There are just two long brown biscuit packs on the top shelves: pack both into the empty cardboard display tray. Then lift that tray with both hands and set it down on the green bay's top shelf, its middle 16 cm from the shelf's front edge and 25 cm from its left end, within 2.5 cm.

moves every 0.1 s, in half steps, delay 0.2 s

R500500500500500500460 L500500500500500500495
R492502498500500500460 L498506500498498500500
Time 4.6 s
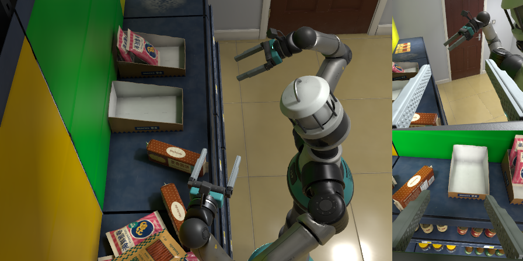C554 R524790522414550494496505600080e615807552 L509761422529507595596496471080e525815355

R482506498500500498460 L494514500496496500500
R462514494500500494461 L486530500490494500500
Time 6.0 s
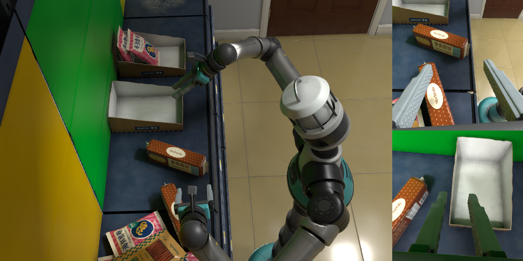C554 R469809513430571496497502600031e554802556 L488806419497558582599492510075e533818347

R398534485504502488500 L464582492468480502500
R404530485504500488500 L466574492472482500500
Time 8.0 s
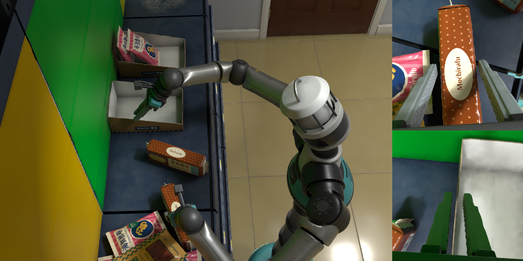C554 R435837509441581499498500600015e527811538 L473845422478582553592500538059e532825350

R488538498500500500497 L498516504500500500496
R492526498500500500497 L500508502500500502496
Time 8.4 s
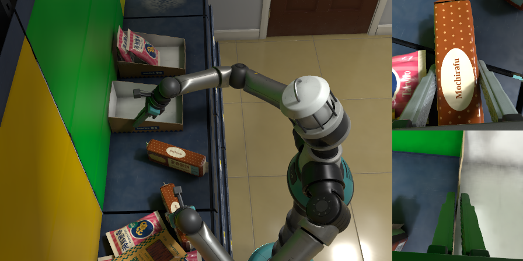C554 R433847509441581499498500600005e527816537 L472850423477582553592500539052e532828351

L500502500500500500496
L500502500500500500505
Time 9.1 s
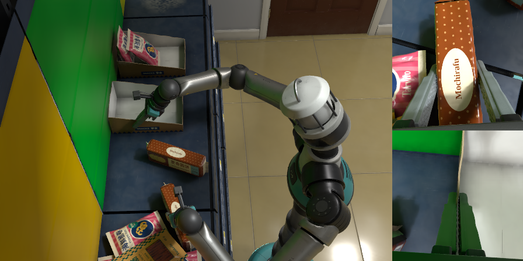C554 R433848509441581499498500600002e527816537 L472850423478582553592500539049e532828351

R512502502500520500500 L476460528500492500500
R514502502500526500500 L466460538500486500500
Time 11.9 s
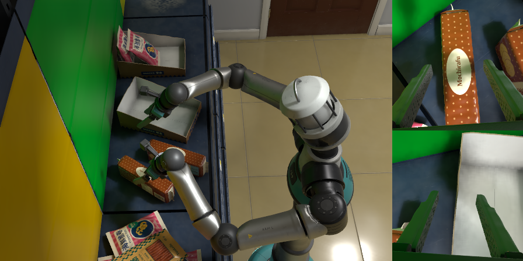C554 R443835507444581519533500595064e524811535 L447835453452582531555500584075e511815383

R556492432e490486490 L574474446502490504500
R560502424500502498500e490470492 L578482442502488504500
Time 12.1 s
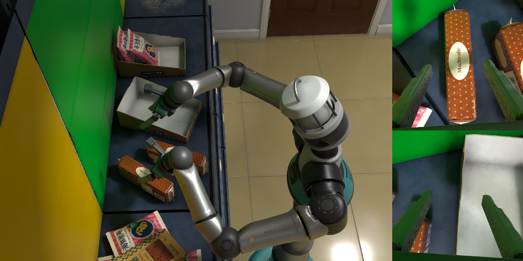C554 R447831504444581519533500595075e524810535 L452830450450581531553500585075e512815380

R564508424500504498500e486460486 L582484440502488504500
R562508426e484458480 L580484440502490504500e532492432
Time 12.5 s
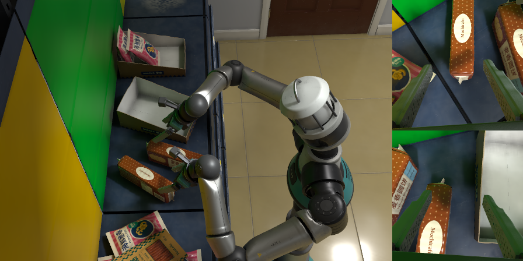C554 R462831486445581520535500594075e521802531 L471825436444578528545501589075e519817364

R530506464e490472480 L542494470502494500500e524476460
R518504478498502498500e494482488 L524496482e516482474
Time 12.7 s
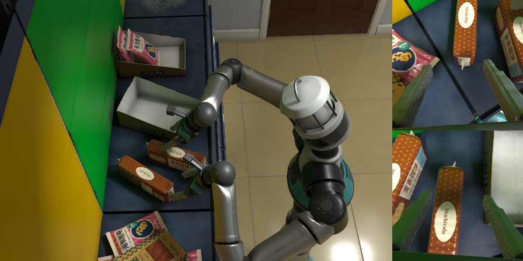C554 R467831479446581521535500594075e519798528 L478823430442577527543501590075e523814357

R508502490 L510498494500498500500
hold
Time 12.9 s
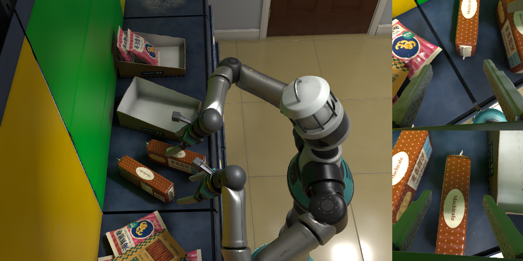C554 R470832476446582521536500593075e518796527 L482823427441576526541500591075e525812354

hold
L500500500
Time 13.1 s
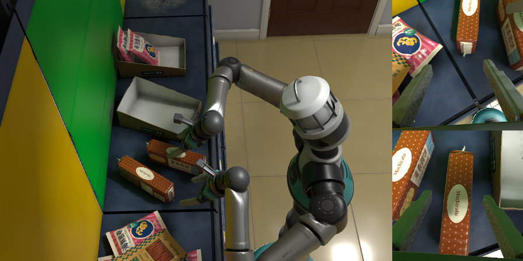C554 R471832475447582521537500593075e518796526 L483822427441576526540500592075e525812354

R498502500500500500496
R496508502
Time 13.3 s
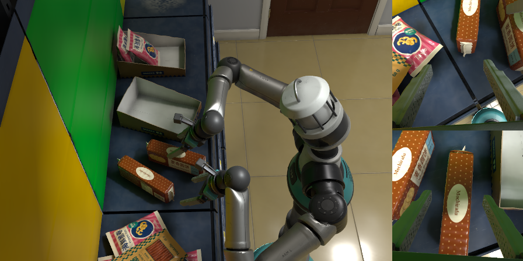C554 R471832475447582521536500593075e518796527 L483822427441576526540500592075e525812354

R494516502500500500496e502496502
R490530504500500500496e504492504
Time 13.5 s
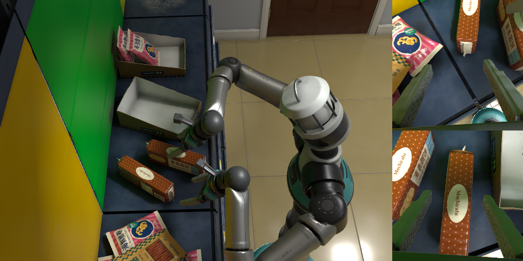C554 R471832475447582521536500593071e518796527 L483822427441576526540500592075e525812354

R486542506500500500496
R484552508500500500496
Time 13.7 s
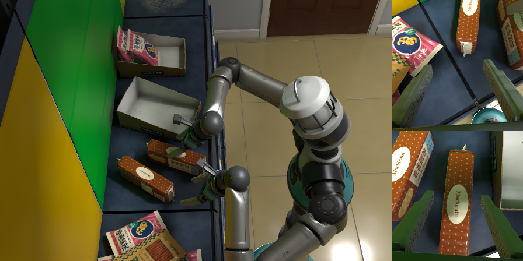C554 R470834475447582521536500593069e518796527 L483822427441576526540500592075e525812354

R482556508500500500496
R484550506500500500496
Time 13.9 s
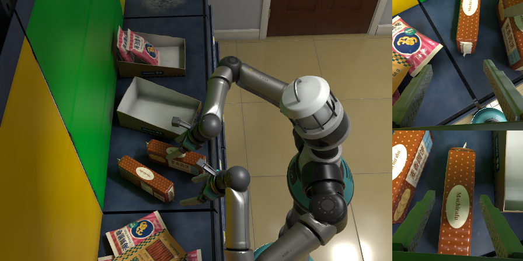C554 R469838476447582521537500593065e519796527 L483822427441576526540500592075e525812354

R488542504500500500496
R492528502500500502496
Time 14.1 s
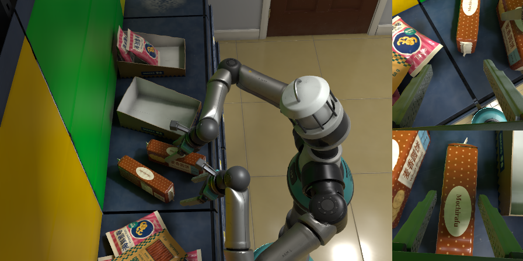C554 R466846477447582521537500593059e519801528 L483822427441576526540500592075e525812354

R496516502500500500496
R498508500500500500496
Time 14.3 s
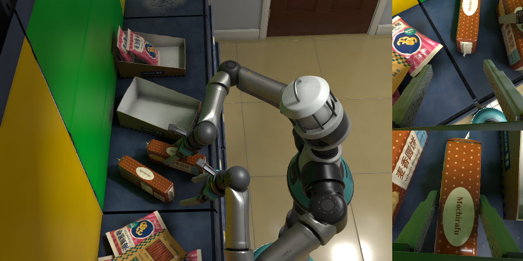C554 R465850477447582521537500593055e519802528 L483822427441576526540500592075e525812354

R498504500500500500496
R500502500
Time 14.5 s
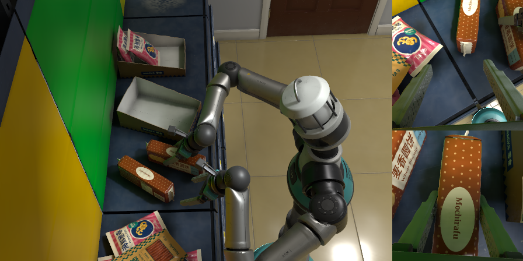C554 R465851478447582521537500593052e519803528 L483822427441576526540500592075e525812354

R500502500500500500496
R500500500500500500505
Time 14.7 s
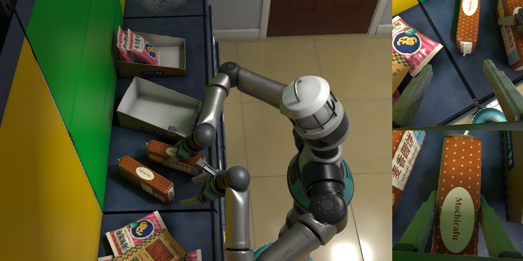C554 R465851477447582521537500593050e519803528 L483822427441576526540500592075e525812354

R498492504
R496478508
R492452516498500500505 L500500500
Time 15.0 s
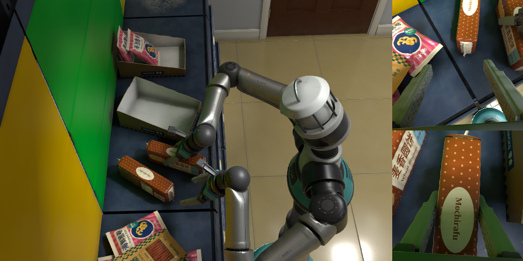C554 R465851478447582521537500593050e519803528 L483822427441576526540500592075e525812354

R490430524
R488412530
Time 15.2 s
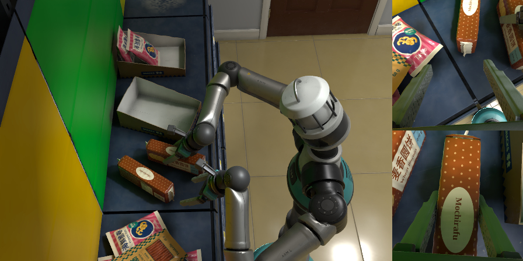C554 R464849478447582521537500593050e519802529 L483822427441577526540500592075e525812354

R484404534
R480410542502498500500e518454514
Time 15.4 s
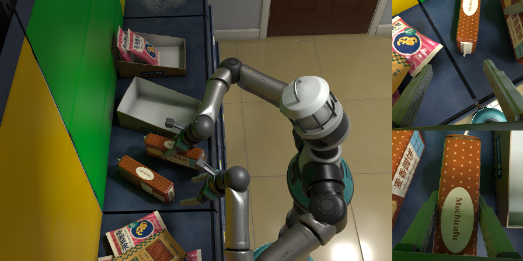C554 R463840482447582520536500593049e521797531 L483822427441576526540500592075e525812354

R476424552
R472446566500498500500
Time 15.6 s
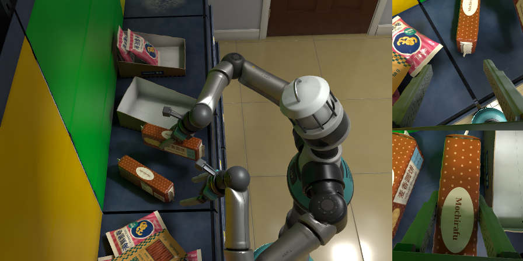C554 R461829486447582520536500593049e523792533 L483822427441576526540500592075e525812354

R466468578
R460484590500496502500
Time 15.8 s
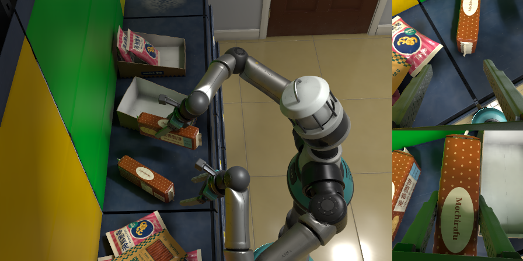C554 R458822492447582520535500594049e526790535 L483822427441576526540500592075e525812354

R457494594
R462500586500498500500
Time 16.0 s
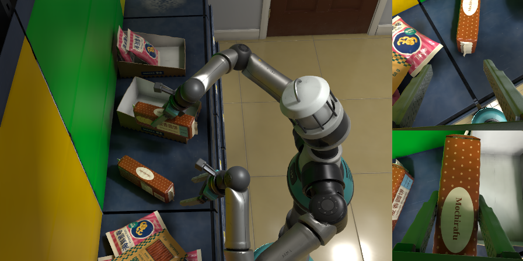C554 R454819501447582520535500594049e529791539 L483822427441576526540500592075e525812354

R468500570500498500500
R478498548
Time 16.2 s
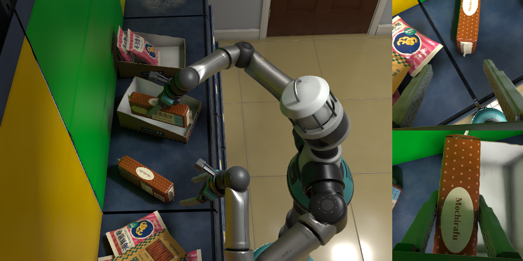C554 R451819509446582519533500594049e530791540 L483822427441576526540500592075e525812354

R488498530
R496498512
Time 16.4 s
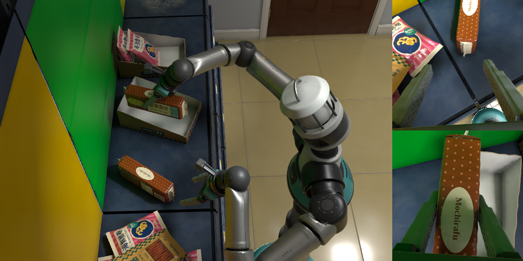C554 R446820518446582518533500595049e532792542 L483823427441576526540500592075e525812354

R500498504
R500498500
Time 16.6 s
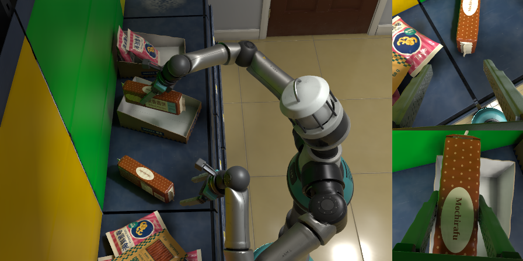C554 R445819521446582518532500595049e532793542 L483822427441576526540500592075e525812354

hold
R502500498
R502508498
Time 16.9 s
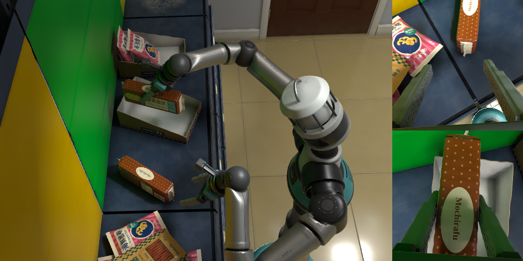C554 R445819521446582518533500595049e532793542 L483822427441576526540500592075e525812354

R504520498
R506540498
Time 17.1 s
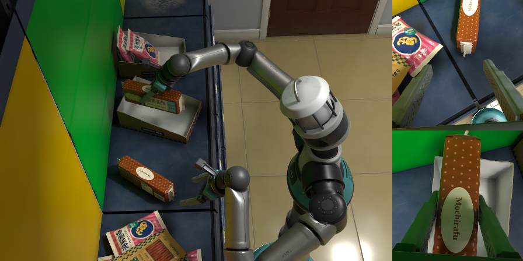C554 R445820521446582518533500595049e532793542 L483822427441576526540500592075e525812354

R506558496
R506574498
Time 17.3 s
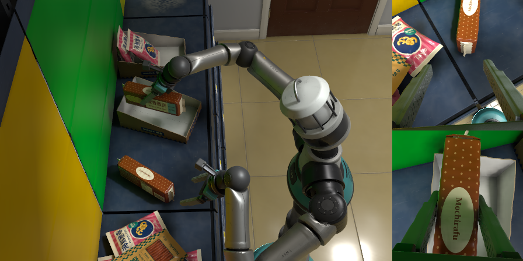C554 R446823521446582518533500595049e532794543 L483822427441576526540500592075e525812354

R502582498
R502578498e506522506
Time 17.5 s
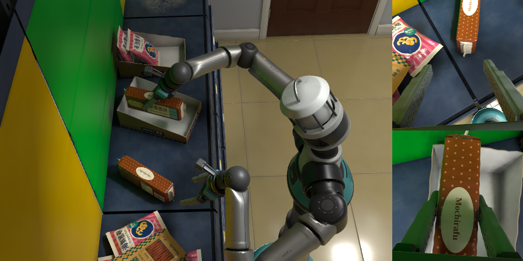C554 R446832520446582519533500594049e534798545 L483822427441576526540500592075e525812354

R502568498
R502552500
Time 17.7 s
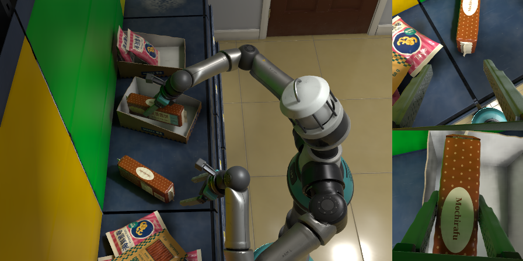C554 R446840520446582519533500595049e534800545 L483822427441576526540500592075e525812354

R502536500
R500520500
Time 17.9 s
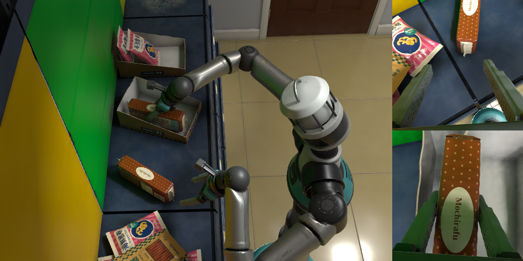C554 R446848520446582518533500595049e535803546 L483822427441577526540500592075e525812354

R500510500
hold
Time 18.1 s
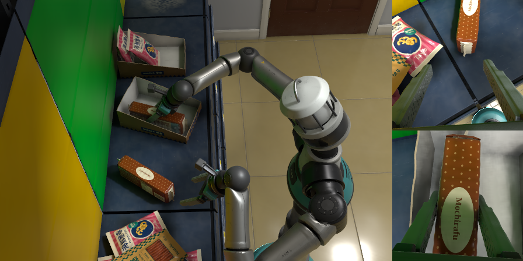C554 R446850520446582518533500595049e535804546 L483822427441576526540500592075e525812354

hold
R502502500500498500510
R502500500500498500507 L500500498
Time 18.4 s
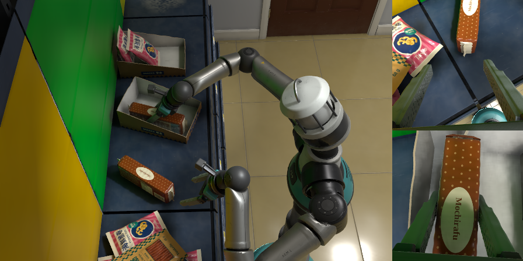C554 R446850520446582519533500595049e535804546 L483822427441576526540500592075e525812354

R502492500 L500500492
R504478498 L500500482
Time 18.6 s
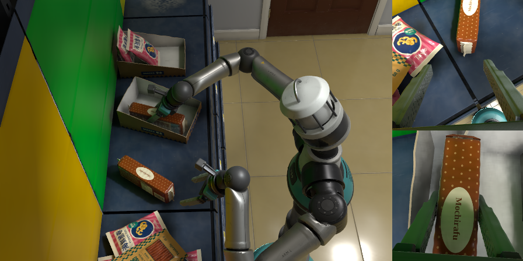C554 R446851520446582518532500595054e535804546 L483822427441576526540500592075e525812354

R510456496 L502500468
R514436492 L502500456
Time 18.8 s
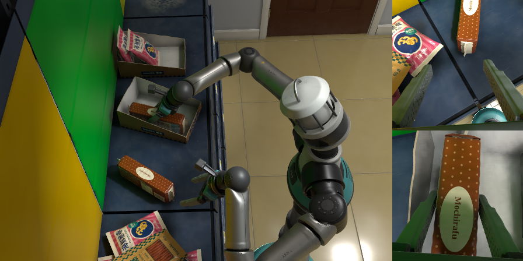C554 R447849520446582518532500595056e535803546 L483822426441576526540500592075e526812352

R516426484500502500500 L502500450
R514426472500504500500 L500500452
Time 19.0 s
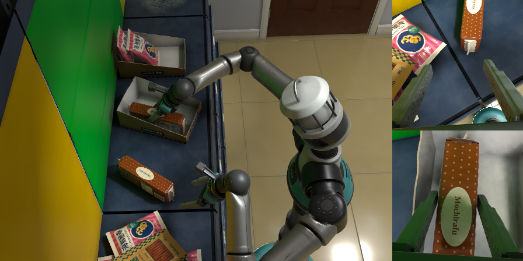C554 R448846520446582518532500595056e536802546 L483822423441576526540500592075e528812350

R510442452500506500500 L500500464
R504464434500508498500e464472466 L500500478
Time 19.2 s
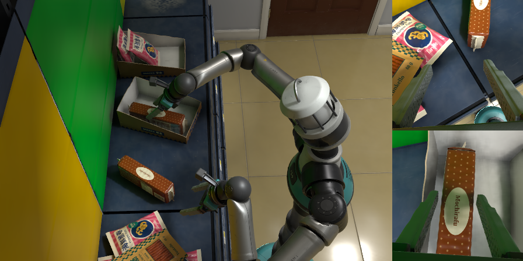C554 R450835518446582519533500595056e535798545 L483822416441576526540500592075e534813344

R500486416500508498500 L500500490
R497500404500510500500
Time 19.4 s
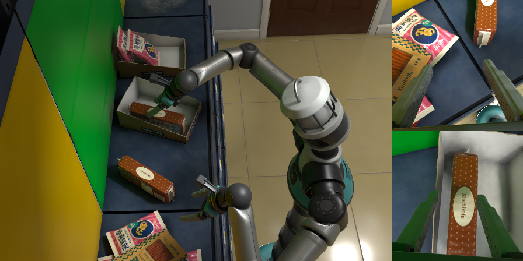C554 R451831514446582519534500594056e533797544 L484822413441576526540500592075e535813343

R497508398500512500500
R497508396500512500500
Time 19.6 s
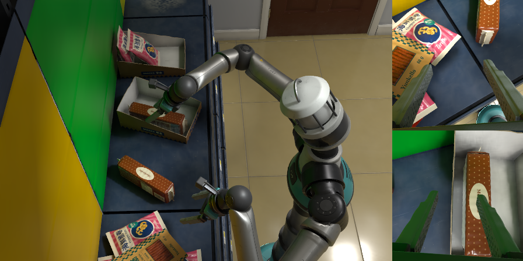C554 R451829502447582522538500593056e525794535 L484822412441576526540500592075e537813342

R497506396500512500500
R497506398500512500500
